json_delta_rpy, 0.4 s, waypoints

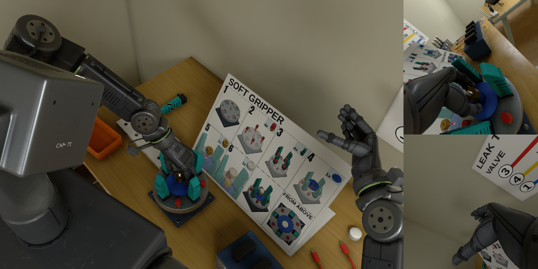R 514 -229 443, 17 97 17, 98 -15 -14, 81, tips 13 -10 103, 18 89 104, 3 90 105, -11 90 102, -24 88 86. L 420 79 110, 1 2 -100, -8 100 2, 33, tips 13 -17 104, 20 -62 105, 5 -62 105, -9 -34 53, -18 -34 48. Base. Camera -19 -284 998, 52 35 -78, 56 -83 0

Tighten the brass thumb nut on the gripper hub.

{"right": {"position": {"x": 0.4, "y": -1.6, "z": -0.2}}, "left": {"position": {"x": -2.8, "y": -2.8, "z": 2.9}, "rotation": {"roll": -1.1, "pitch": 0.8, "yaw": 18.7}, "thumb": {"thumb_x": -0.4, "thumb_y": -0.1, "thumb_z": 0.0}, "index": {"index_x": 0.0, "index_y": 0.4, "index_z": 0.0}, "middle": {"middle_x": 0.0, "middle_y": -0.1, "middle_z": 0.0}, "ring": {"ring_x": 0.0, "ring_y": 0.0, "ring_z": 2.5}, "little": {"little_x": 0.3, "little_y": -0.1, "little_z": 1.5}}, "base": {"forward": 0.1, "left": 0.0, "turn_left": 0.0}}
